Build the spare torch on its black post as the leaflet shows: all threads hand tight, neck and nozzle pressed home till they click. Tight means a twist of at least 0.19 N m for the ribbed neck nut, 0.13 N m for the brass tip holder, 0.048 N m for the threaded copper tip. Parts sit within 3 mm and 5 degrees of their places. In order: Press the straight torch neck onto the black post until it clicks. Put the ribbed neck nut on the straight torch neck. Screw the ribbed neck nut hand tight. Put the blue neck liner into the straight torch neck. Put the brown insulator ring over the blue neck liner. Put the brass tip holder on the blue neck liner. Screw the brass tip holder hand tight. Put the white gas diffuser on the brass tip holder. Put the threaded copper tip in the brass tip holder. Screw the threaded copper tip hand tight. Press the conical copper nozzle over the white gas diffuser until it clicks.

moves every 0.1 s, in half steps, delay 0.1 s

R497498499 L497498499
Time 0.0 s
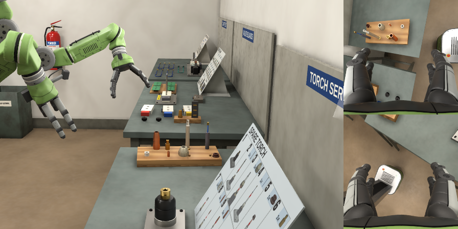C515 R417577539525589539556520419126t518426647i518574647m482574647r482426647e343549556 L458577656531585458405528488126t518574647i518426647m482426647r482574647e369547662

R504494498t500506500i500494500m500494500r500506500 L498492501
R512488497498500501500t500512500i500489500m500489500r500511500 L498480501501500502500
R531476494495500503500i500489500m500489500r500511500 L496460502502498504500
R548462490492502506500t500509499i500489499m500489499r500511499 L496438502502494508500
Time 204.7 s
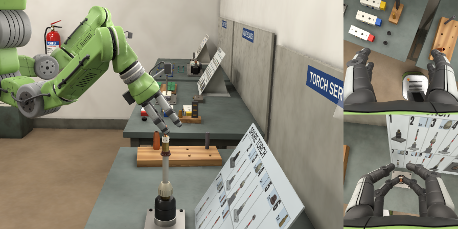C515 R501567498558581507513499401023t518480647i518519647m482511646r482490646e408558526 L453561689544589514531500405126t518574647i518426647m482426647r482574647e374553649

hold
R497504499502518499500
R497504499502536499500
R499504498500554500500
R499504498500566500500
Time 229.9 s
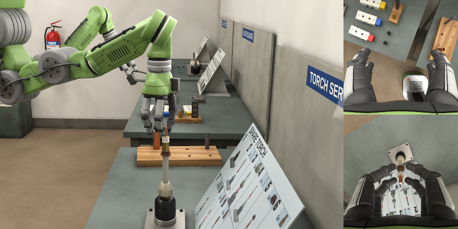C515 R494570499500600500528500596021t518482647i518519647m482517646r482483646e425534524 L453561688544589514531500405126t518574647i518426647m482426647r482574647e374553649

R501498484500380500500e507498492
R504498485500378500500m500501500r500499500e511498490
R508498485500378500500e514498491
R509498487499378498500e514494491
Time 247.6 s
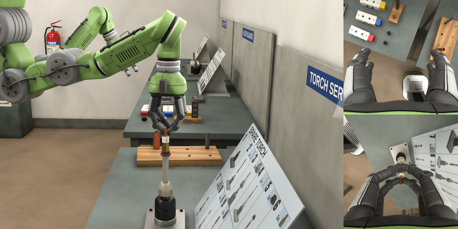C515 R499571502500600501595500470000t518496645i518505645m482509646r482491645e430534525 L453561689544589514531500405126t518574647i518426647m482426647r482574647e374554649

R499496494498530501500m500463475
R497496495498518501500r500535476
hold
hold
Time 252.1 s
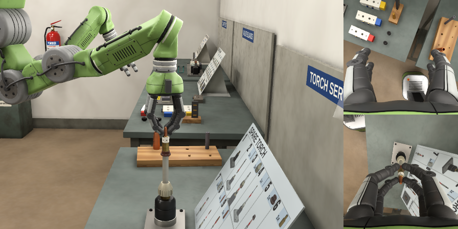C515 R497571502500600500598500521002t518492646i518509647m482511647r482488647e428532526 L453561688544589514531500405126t518574647i518426647m482426647r482574647e374554649

R498498501500504500500t500502500i500497500m500498499r500502499
Rt500506497i500490495m500487495r500513495
R498498501500504500500t500515491i500477486m500474487r500526487
Rt500524484i500466475m500463476r500538476
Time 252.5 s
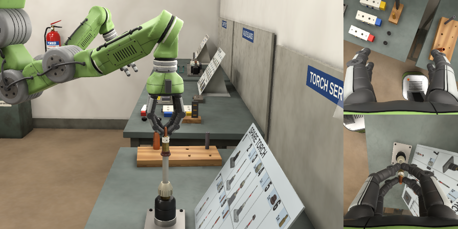C515 R497571502500600500598501519000t518495646i518506646m482510647r482489647e428533526 L453561688544589514531500405126t518574647i518426647m482426647r482574647e374554649

R498498501500504500500t500525483i500464474m500461473r500539473
Rr500539473
R498498501501504497500
R498498501499504498500
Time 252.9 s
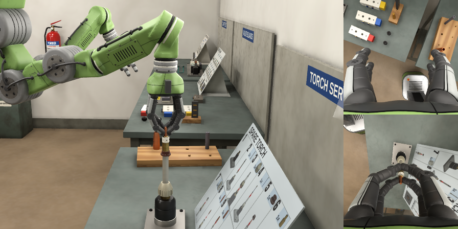C515 R497571502499600500599501516000t518496645i518505645m482509646r482490646e428533525 L453561688544589514531500405126t518574647i518426647m482426647r482574647e374554649

R498496501500506500500
R499498503500514500500
R501498502500524500500
R503498501500532500500
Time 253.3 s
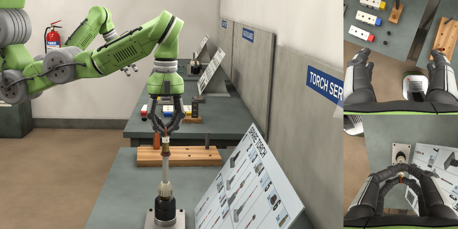C515 R497571502500600500600500509000t518496645i518505645m482509646r482490646e428533525 L453561688544589514531500405126t518574647i518426647m482426647r482574647e374554649

R503496501500538500500
R503498501500540500500
R504498500500538500500e508502498
R504496500499538498500
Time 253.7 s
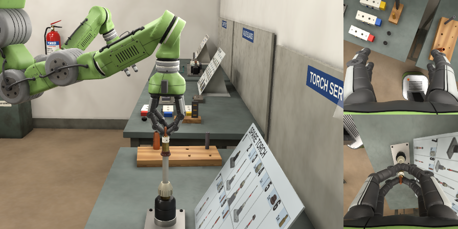C515 R499571502499600500598501483000t518496645i518505645m482509646r482490646e430534525 L453561688544589514531500405126t518574647i518426647m482426647r482574647e374554649

R503496501499538498500i500465475e504496500 Le503502501
R502498499500536500500
R502498499500530500500
R501498502500518500500
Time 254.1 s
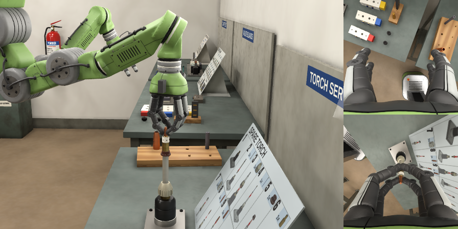C515 R500571501499600500591501458000t518496645i518505645m482509646r482490646e431534525 L453561688544589514531500405126t518574647i518426647m482426647r482574647e374554649

hold
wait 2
Rm500480489r500521489
Rm500507499r500493499
hold
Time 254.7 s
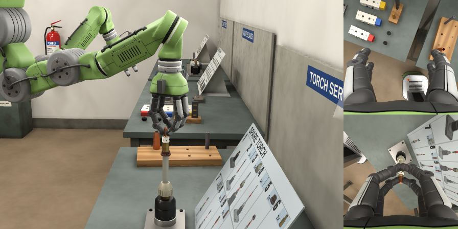C515 R500571501500600500588500453000t518496645i518505645m482509646r482490646e431534524 L453561688544589514531500405126t518574647i518426647m482426647r482574647e374554649

Rm500507499r500493499
Rm500508499r500492499
Rm500507501r500494501
Rm500504502r500497502
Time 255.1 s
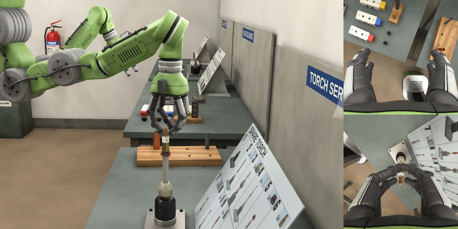C515 R500571502500600500589500454000t518496645i518505645m482517645r482482645e431534525 L453561689544589514531500405126t518574647i518426647m482426647r482574647e374554649

hold
Rr500501501
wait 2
Rt500487502i500505500m500497500r500503500
Rt500485502i500513502m500499500r500501500
Rm500499500
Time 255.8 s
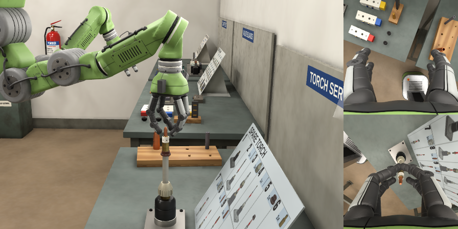C515 R500571502500600500589501454000t518495645i518505645m482520647r482481647e431534524 L453561688544589514531500405126t518574647i518426647m482426647r482574647e374554649

Ri500512502
Rt500498500
Ri500502500
R496498502499492498500
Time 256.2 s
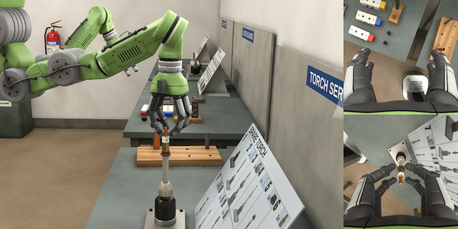C515 R500571501500600500589501454021t518481647i518518647m482519647r482481647e431534524 L453561688544589514531500405126t518574647i518426647m482426647r482574647e374554649

R494498501499478498500
R490496503500454500500
R484496503500426500500
R484498503500412500500
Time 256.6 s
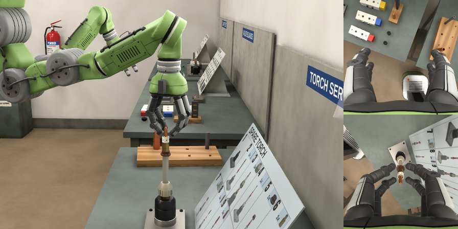C515 R499571502500600500595500468021t518481647i518519647m482519647r482481647e430534525 L453561688544589514531500405126t518574647i518426647m482426647r482574647e374554649

R483498501500412500500e490498503
R487498500500430500500e496502500
R490498498500452500500e497506499
R495498498500474500500e502502499 Le498496501
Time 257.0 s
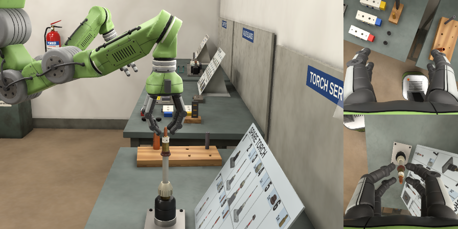C515 R496571502500600500597500525021t518481647i518519647m482519647r482481647e427533526 L453561688544589514531500405126t518574647i518426647m482426647r482574647e374554649

R496500500500488500500
hold
hold
hold
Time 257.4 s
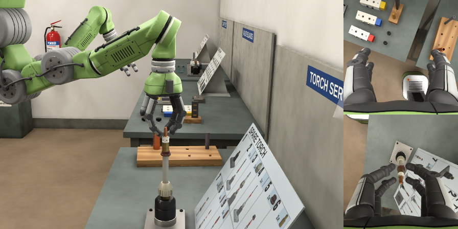C515 R496571502500600500593500537021t518481647i518519647m482519647r482481647e427534525 L453561688544589514531500405126t518574647i518426647m482426647r482574647e374554649

R498498501500502500500t500505500i500494500m500495500r500505500
R499498503500504500500
R499498503500504500500t500505500m500495500r500505500
R498496501500504500500t500505500i500494500m500494500r500506500
R496498502500504500500t500505500i500494500m500495500r500506500
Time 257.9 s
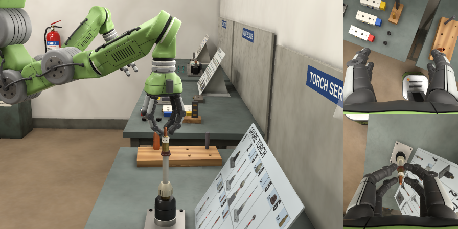C515 R496571502500600500593500536012t518486647i518514647m482514647r482486647e427534526 L453561688544589514531500405126t518574647i518426647m482426647r482574647e374554649

R496498502500504500500t500505500i500494500m500494500r500506500
Rt500505500i500494500m500497500r500501500
R498498501500504500500t500505500i500495500m500499499r500500499
Rt500506497i500490495m500488495r500512495
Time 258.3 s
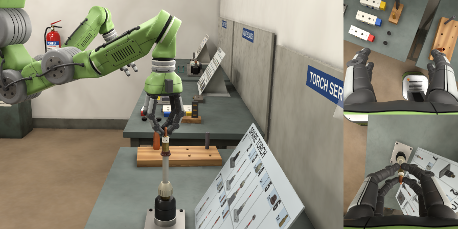C515 R496571502500600500594500533000t518492647i518507647m482511648r482489648e427534526 L453561688544589514531500405126t518574647i518426647m482426647r482574647e374554649

R498500501500504500500t500515491i500478486m500475486r500526486
Rt500523484i500466475m500463476r500538476
R498498501500504500500t500525483i500464473m500461472r500540472
Ri500465474m500461473
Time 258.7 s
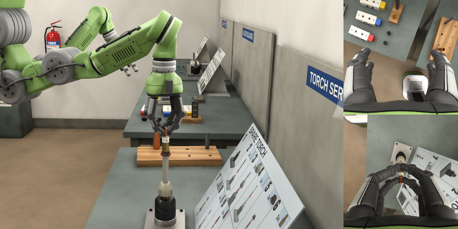C515 R496571502500600500595500531000t518495645i518504645m482509646r482490646e427534525 L453561688544589514531500405126t518574647i518426647m482426647r482574647e374554649

R498496501500504500500
hold
R498496501499504498500
R498496501499504498500
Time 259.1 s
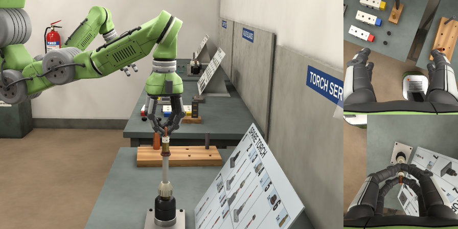C515 R496571502500600500596500529000t518495645i518505645m482509646r482490646e428534525 L453561688544589514531500405126t518574647i518426647m482426647r482574647e374554649

R498496501500506500500
R498496501500514500500
R501496502500524500500
R503496501500532500500
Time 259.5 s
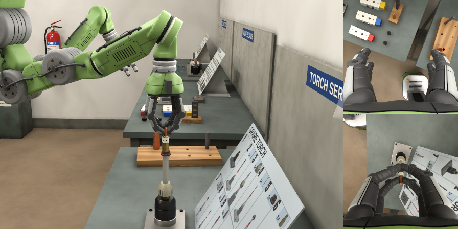C515 R497571502500600500597500524000t518495645i518505645m482509646r482490646e428534525 L453561688544589514531500405126t518574647i518426647m482426647r482574647e374554649

R503496501500538500500
R503496501499540498500e508502498
R503498501499538498500
R503496501500538500500e504492500 Le503502501
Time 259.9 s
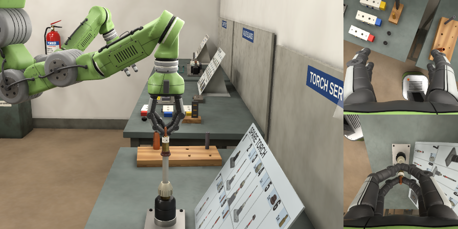C515 R498571502500600501600500499000t518495645i518505645m482509646r482490646e429535525 L453561688544589514531500405126t518574647i518426647m482426647r482574647e374554649

R503496501500538500500
R503496501500540500500
R503496501499538498500
R503496501500534500500
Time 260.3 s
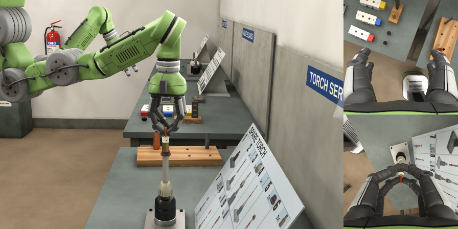C515 R499571502500600501596500472000t518495645i518505645m482509646r482491646e430535525 L453561688544589514531500405126t518574647i518426647m482426647r482574647e374554649

R500496500500528500500
R499498503500518500500
Rr500539473
hold
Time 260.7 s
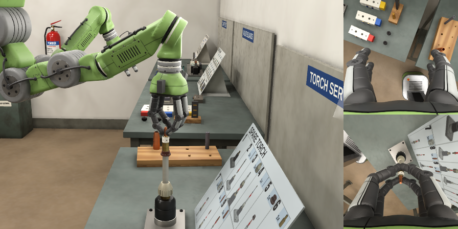C515 R500571501500600501589500454000t518495645i518505645m482509646r482491646e431536524 L453561688544589514531500405126t518574647i518426647m482426647r482574647e374554649

R498496505
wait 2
Rm500481489r500520489
Rm500507499r500493499
hold
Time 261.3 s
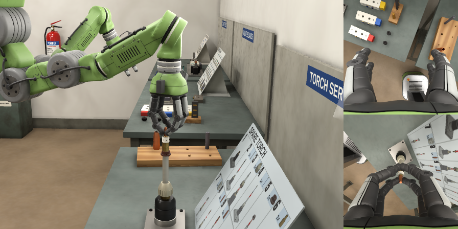C515 R499571501500600500588500453000t518495645i518505645m482508646r482491646e431536524 L453561688544589514531500405126t518574647i518426647m482426647r482574647e374554649

Rm500507499r500493499
Rm500508499r500492499
Rm500507501r500494501
Rm500504502
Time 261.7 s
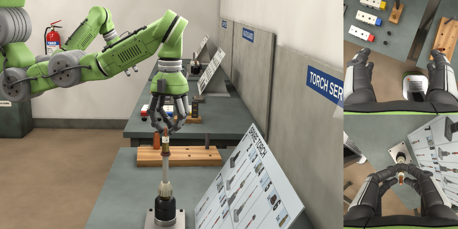C515 R500570502500600500589500454000t518495645i518505645m482516645r482484645e432535524 L453561689544589514531500405126t518574647i518426647m482426647r482574647e374554649

Rr500499502
hold
hold
hold
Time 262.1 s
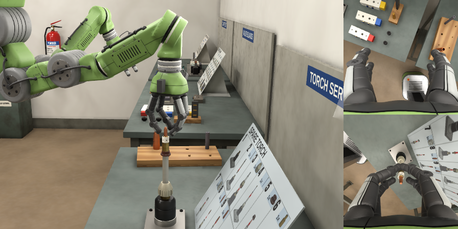C515 R500571502500600501589500454000t518495645i518505645m482520647r482480647e431536524 L453561688544589514531500405126t518574647i518426647m482426647r482574647e374554649

R498488501t500487502i500504499m500498500r500502500
R500480504t500481502i500519501m500503500r500496500
R503474521t500478502i500524502m500508500r500491500
R505478542r500491500
R503484576t500493500
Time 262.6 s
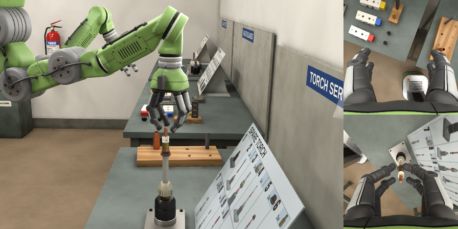C515 R500568503500600500589500454022t518479647i518517646m482522647r482478647e432533525 L453561688544589514531500405126t518574647i518426647m482426647r482574647e374554649

R500494602i500504500m500503500
R495500620
R490506627500500500500
R488510628
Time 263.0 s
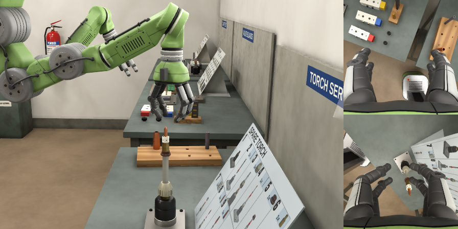C515 R501566521500600500589500454040t518472647i518527647m482528647r482472647e430531533 L453561688544589514531500405126t518574647i518426647m482426647r482574647e374554649

R487514626500496500500
R486516624503480501500
R482518620503458501500
R477518611503432501500
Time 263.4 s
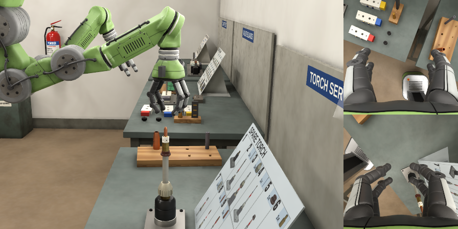C515 R499569547500600499591500458040t518472647i518528647m482528647r482472647e427534544 L453561689544589514531500405126t518574647i518426647m482426647r482574647e374554649

R476518598500414500500
R474516585502406499500
R474516576502404499500
R476516567503402501500
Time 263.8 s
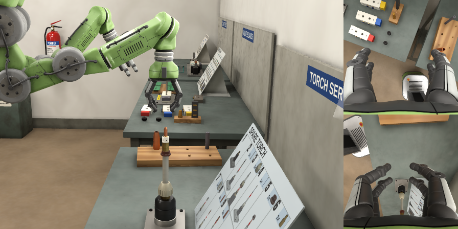C515 R494573568500600499599500513040t518472647i518528647m482528647r482472647e423536551 L453561689544589514531500405126t518574647i518426647m482426647r482574647e374554649

R478514561501402502500e495512522 Le503498501
R479516554500402500500
R482516551500402500500
R484516545502402499500
